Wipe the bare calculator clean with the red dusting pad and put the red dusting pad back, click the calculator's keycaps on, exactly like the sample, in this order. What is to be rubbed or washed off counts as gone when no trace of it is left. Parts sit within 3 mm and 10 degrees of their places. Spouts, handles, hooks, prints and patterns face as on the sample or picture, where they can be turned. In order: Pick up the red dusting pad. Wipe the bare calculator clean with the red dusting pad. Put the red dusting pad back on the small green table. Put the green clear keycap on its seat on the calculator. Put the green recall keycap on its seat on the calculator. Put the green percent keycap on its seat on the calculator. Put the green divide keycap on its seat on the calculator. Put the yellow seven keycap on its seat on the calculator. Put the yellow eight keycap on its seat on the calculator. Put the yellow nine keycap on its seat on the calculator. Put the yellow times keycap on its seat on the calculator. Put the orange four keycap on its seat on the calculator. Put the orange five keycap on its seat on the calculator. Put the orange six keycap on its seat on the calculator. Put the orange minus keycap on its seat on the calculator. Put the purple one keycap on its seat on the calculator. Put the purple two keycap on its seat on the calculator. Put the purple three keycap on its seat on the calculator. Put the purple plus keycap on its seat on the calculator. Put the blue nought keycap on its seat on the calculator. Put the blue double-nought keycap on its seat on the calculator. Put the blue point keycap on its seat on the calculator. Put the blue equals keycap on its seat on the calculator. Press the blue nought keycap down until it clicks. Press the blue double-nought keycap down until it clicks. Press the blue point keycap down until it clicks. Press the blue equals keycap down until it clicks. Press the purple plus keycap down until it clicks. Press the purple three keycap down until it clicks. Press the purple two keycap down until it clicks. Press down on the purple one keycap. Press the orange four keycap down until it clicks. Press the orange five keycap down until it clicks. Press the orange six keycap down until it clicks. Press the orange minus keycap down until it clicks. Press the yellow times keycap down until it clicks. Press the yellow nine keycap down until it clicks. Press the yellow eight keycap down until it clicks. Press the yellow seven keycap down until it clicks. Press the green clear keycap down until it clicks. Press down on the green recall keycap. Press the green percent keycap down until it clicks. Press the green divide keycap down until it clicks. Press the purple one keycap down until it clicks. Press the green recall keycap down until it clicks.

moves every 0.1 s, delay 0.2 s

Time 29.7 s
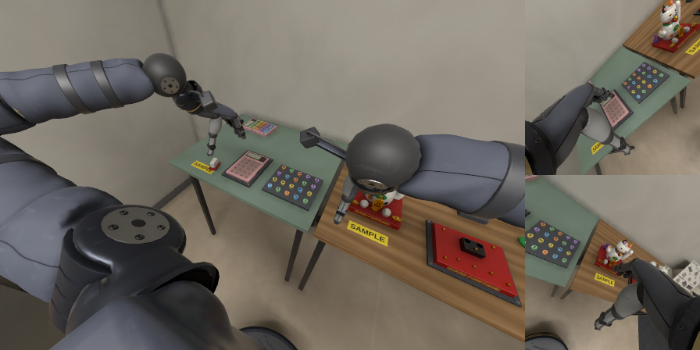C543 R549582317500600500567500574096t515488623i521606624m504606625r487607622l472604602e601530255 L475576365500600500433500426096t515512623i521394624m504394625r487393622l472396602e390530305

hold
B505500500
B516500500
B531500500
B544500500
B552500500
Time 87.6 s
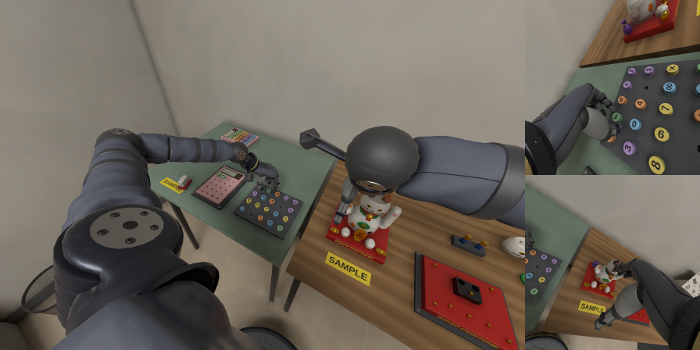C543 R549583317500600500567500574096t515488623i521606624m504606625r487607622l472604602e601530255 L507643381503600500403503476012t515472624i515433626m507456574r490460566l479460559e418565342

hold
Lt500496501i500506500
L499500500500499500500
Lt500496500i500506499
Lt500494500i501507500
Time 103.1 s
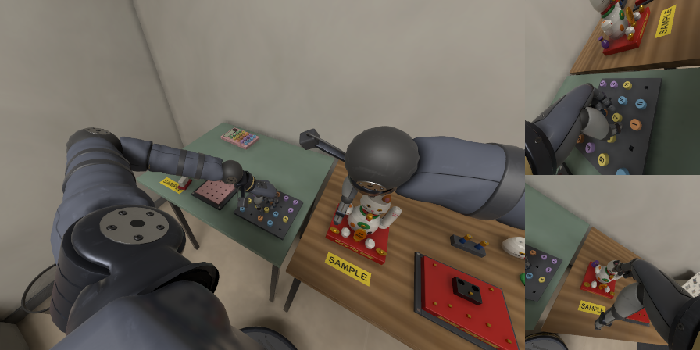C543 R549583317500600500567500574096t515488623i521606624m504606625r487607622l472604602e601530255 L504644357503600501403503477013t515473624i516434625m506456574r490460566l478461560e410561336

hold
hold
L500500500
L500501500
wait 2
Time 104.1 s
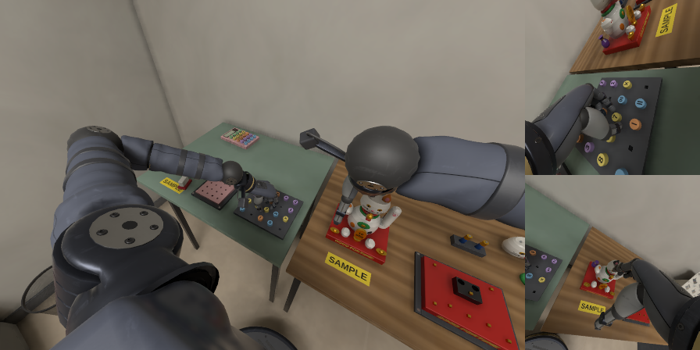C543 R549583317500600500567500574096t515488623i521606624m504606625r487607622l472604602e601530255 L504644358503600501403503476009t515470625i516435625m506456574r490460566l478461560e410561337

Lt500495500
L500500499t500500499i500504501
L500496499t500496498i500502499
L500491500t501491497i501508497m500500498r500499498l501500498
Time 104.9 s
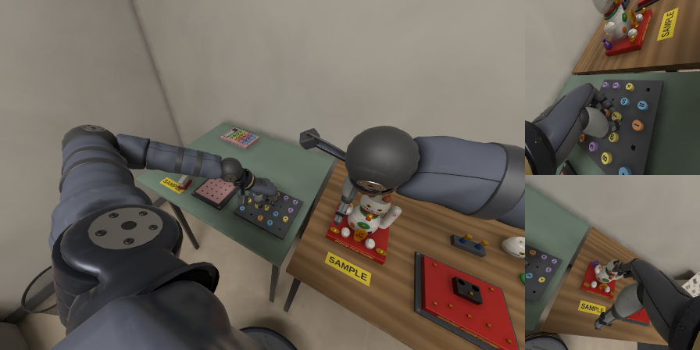C543 R549583317500600500567500574096t515488623i521606624m504606625r487607622l472604602e601530255 L504639358503600501403503475004t515466624i516439625m506456572r490460563l479461558e408559335

L468493524t501487496m500500497l501500498
L460498530i502513495m500500497r500500497l500500498
L457500532
L457500532m500500497r500499497l500500498
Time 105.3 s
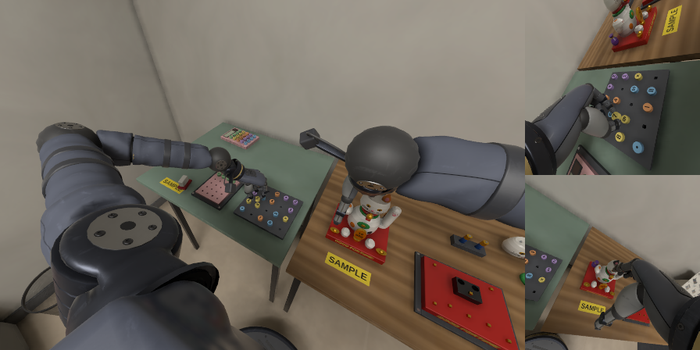C543 R549583317500600500567500574096t515488623i521606624m504606625r487607622l472604602e601530255 L491635367503600501403503475004t515466624i516438625m506456569r490460560l479461555e402555329

L457500531
L457500531t502487496m500500497l500499498
L457499531
L457500531m500499497r499499499
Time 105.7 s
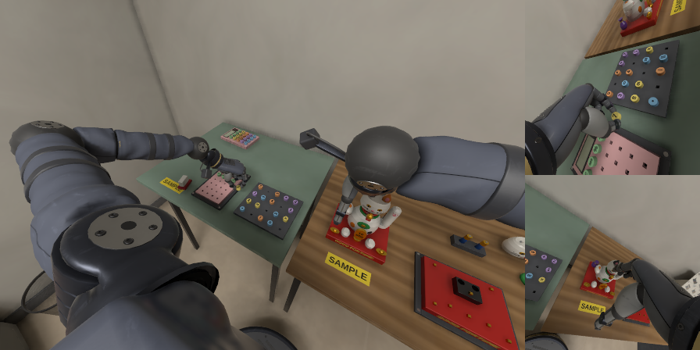C543 R549583317500600500567500574096t515488623i521606624m504606625r487607622l472604602e601530255 L471635381503600501403503475004t515466624i516438625m506456566r490459558l479461553e399552326

L459500530500501501500
L464501527l500499499
L473504520r500499499
L483508512
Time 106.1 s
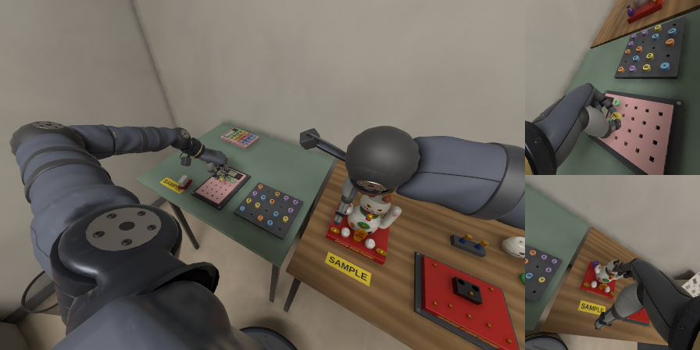C543 R549583317500600500567500574096t515488623i521606624m504606625r487607622l472604602e601530255 L453635394503600501403503476004t515466624i516439625m506455563r490459557l478460552e400553327

L491509506
L497508502
L500505500
hold
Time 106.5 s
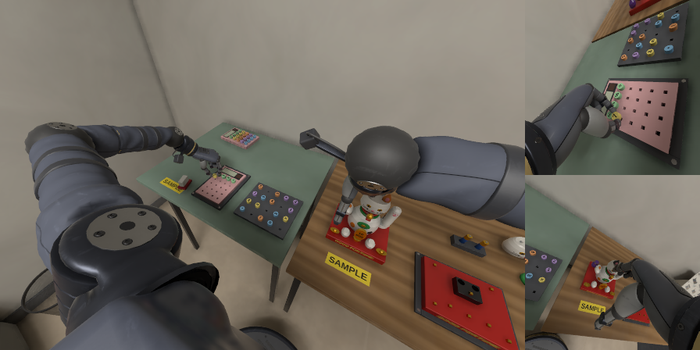C543 R549583317500600500567500574096t515488623i521606624m504606625r487607622l472604602e601530255 L448639398503600501403503476004t515466624i516439625m506455563r490458556l478459551e401555329

hold
L500500500
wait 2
L500500499
L500501499
L499504500
L500505500
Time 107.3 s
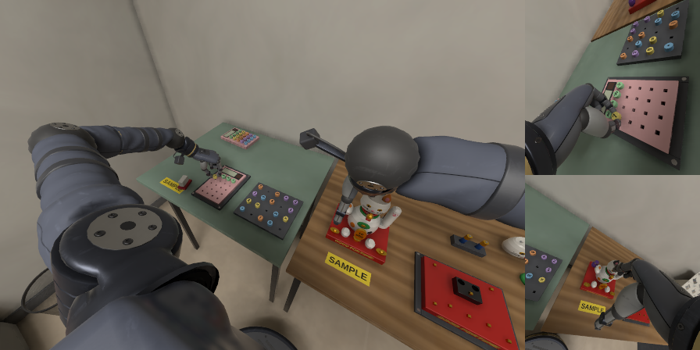C543 R549583317500600500567500574096t515488623i521606624m504606625r487607622l472604602e601530255 L448640398502600501403502476004t515466624i516439625m506455563r490458556l478459551e402555329

L500503500
hold
hold
hold
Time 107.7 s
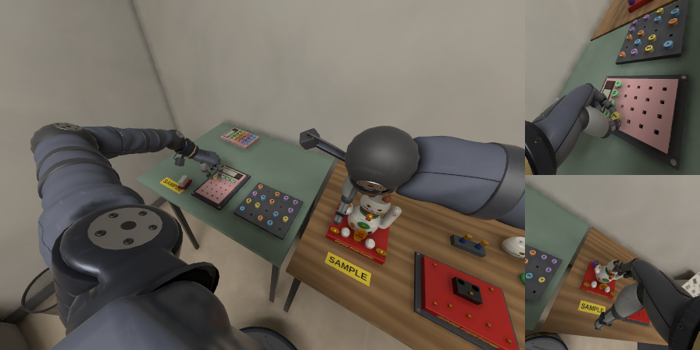C543 R549583317500600500567500574096t515488623i521606624m504606625r487607622l472604602e601530255 L448641398502600501403502476004t515466624i516438625m506455563r490458556l478459551e402555330

L500501500t501493498i501507498
L500502500t500501500i500501500
Lt500502500i500499500
Lt500503500i500497500
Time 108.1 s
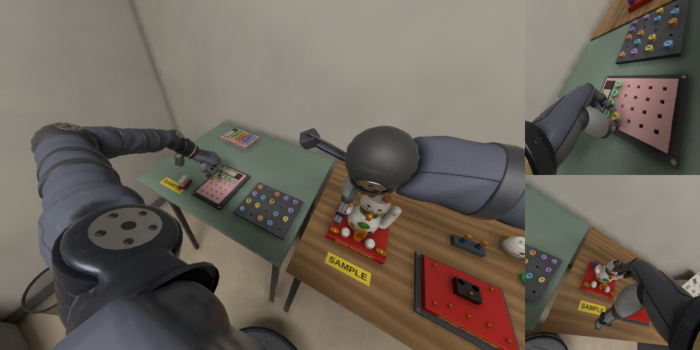C543 R549583317500600500567500574096t515488623i521606624m504606625r487607622l472604602e601530255 L448642398502600501403502476005t515466624i516438625m506455563r490458556l478459551e402555330

L500495499
L501490499t500502500i500498500
L507488495t500503500m500501503r500501502l500501501
L514490489t500503500m500501506r500503503l500502505
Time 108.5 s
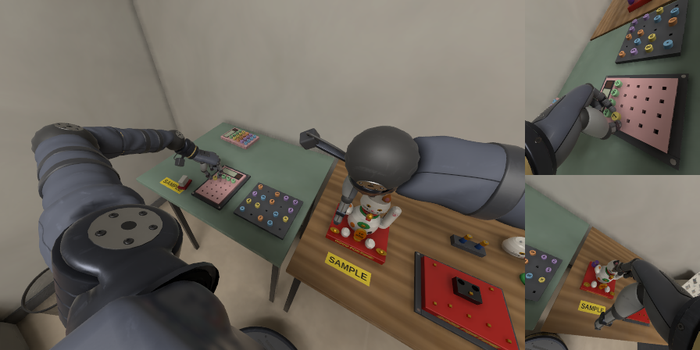C543 R549583317500600500567500574096t515488623i521606624m504606625r487607622l472604602e601530255 L448641398502600501403502476009t515469624i515435625m506455563r490458556l478459551e402555329

L525494480r500501506l500501504
L534498473m500501507r500501504e493497493
L538499470m500500505r500500503l501500502e495499495
L539499470i499500500m500500505r500500502e497500498
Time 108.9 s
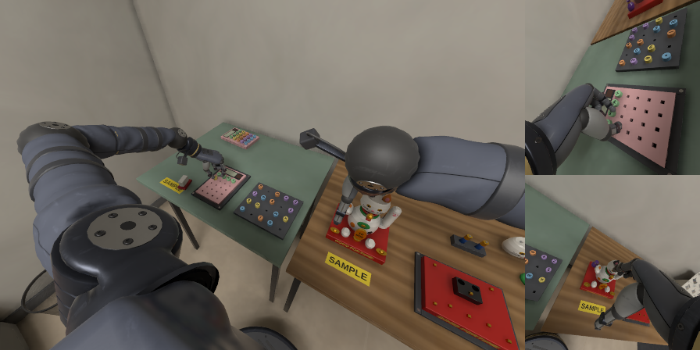C543 R549583317500600500567500574096t515488623i521606624m504606625r487607622l472604602e601530255 L456637391502600501403502476012t515472624i516434625m506456568r490460561l478461555e399553326

L538499470m500500502r500500502
L537500470m500500502r500500502l500500502
L535500471r500500502
L532500474r500500502l500500502
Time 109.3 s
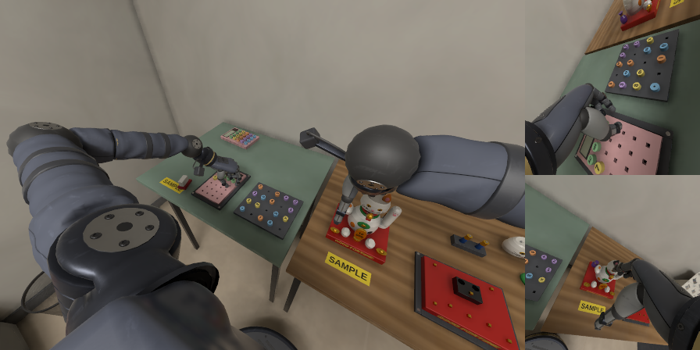C543 R549583317500600500567500574096t515488623i521606624m504606625r487607622l472604602e601530255 L473637378502600501403502476012t515472624i515434625m507457573r490460563l479461557e399553326

L524504481r500500502l500500502
L516508488500501499500
L508511494
L502512497l501500500
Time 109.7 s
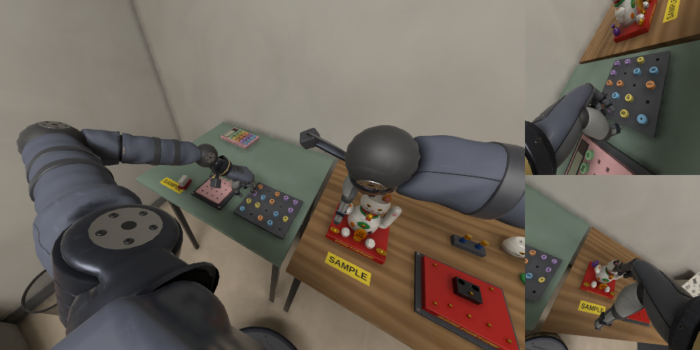C543 R549583317500600500567500574096t515488623i521606624m504606625r487607622l472604602e601530255 L486638369502600501403503476012t515472624i515434625m507457574r490460566l478461559e401554329

L500510500
L500508500
L500505500
hold
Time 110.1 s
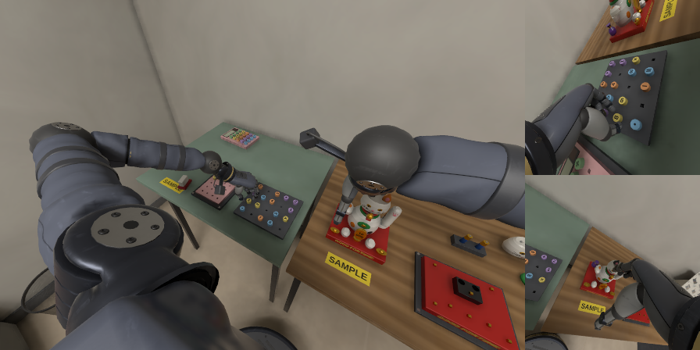C543 R549583317500600500567500574096t515488623i521606624m504606625r487607622l472604602e601530255 L487643368503600501403503477012t515472624i515434625m507457574r490460566l479461559e402555330

hold
L500500500500499500500t500496500i500503500
Li501504500
L500500500500499500500t500496500
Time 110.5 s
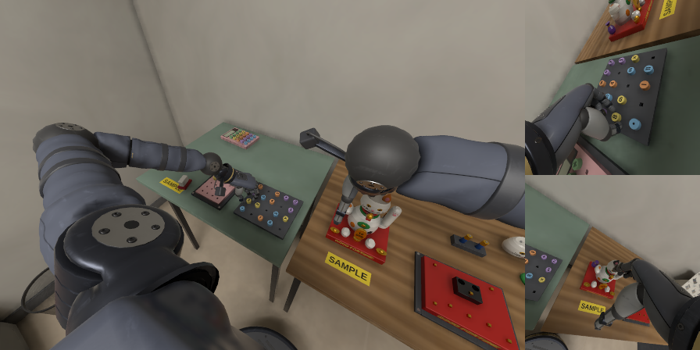C543 R549583317500600500567500574096t515488623i521606624m504606625r487607622l472604602e601530255 L487643368503600501403503476011t515472624i515434625m507457574r490460566l479461559e402555330

Lt500496500i501504500
Lt500496500i500504500
Lt500500499i499500500
L500496499t500495498i500505498m500500499r500500499
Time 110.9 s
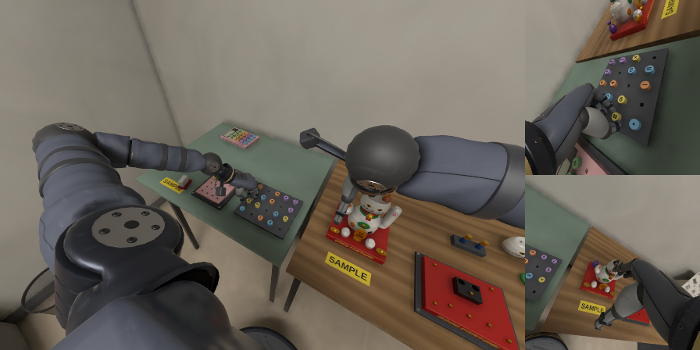C543 R549583317500600500567500574096t515488623i521606624m504606625r487607622l472604602e601530255 L487643368503600501403503475006t515468625i516438626m507457574r490460566l479461559e402555330

L500491499t501490497i502510497m500500497r500500497l500500497
L500487500t501486496i502513495
L498486502i502512496m500500497r500500497
L491486508i502512496m500500497r500500497l501499498
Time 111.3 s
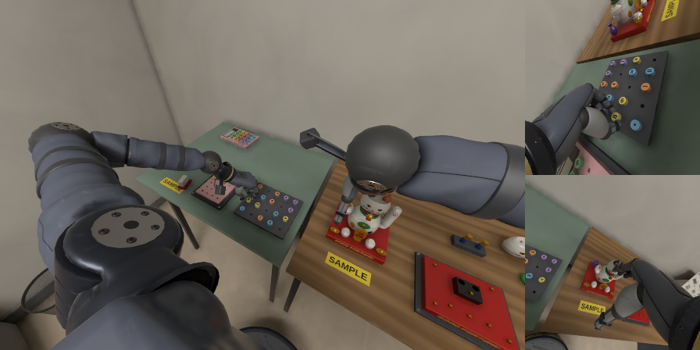C543 R549583317500600500567500574096t515488623i521606624m504606625r487607622l472604602e601530255 L487640367503600501403503475004t515467624i516439625m507456572r490460564l479461557e401554329

L482488515m500500497r500500497l501499498
L471493524m500500497r500500497l501499498
L464498530m500500497r500500497l500500498
L461500532
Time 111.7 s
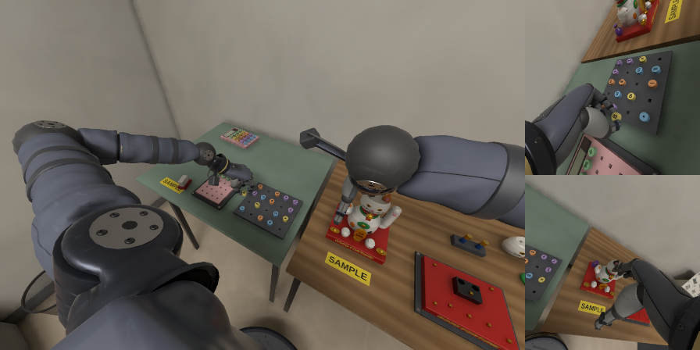C543 R549583317500600500567500574096t515488623i521606624m504606625r487607622l472604602e601530255 L479635374503600501403503475004t515467624i516439625m507456568r490460561l479460555e399552326

L461500532m500500497r500499497l500500498
L463500530
L467501527t502487496m500500497l500499498
L476504520
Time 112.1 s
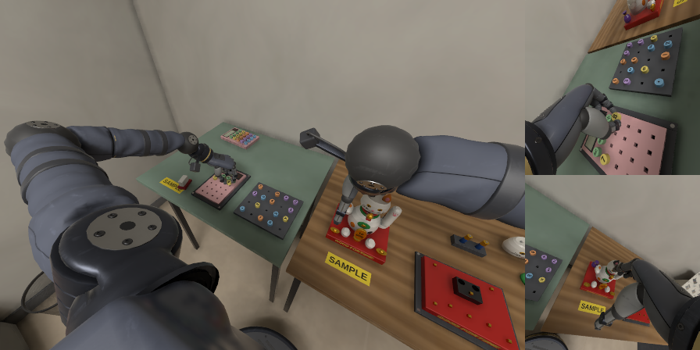C543 R549583317500600500567500574096t515488623i521606624m504606625r487607622l472604602e601530255 L462635388503600501403503475004t515467624i516439625m507456565r490460558l479460552e398552325

L484508513m500499498r499499499
L492509506
L497508502500500501500
L499505500r500498499l500499500
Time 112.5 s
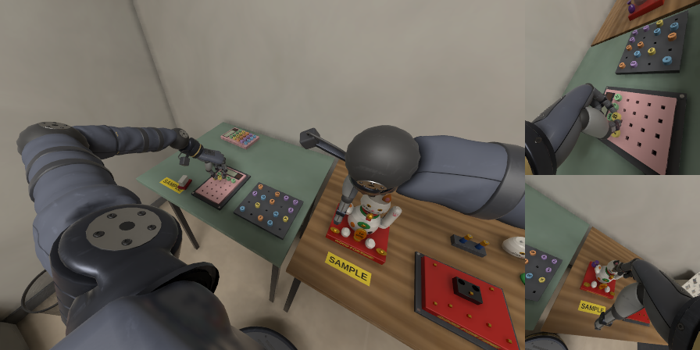C543 R549583317500600500567500574096t515488623i521606624m504606625r487607622l472604602e601530255 L454638394503600501403503475005t515467624i516439625m507455563r490459556l478459551e400554328

L500502500
hold
hold
L501500500500497500500
L501501500500494500500
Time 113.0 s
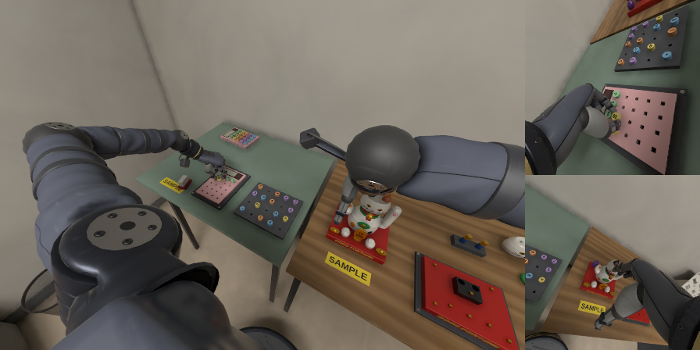C543 R549583317500600500567500574096t515488623i521606624m504606625r487607622l472604602e601530255 L454639395503600501403503475005t515467624i516439625m507455563r490457556l478458551e401554328

L500503500
L500505499
hold
L500501500500499500500
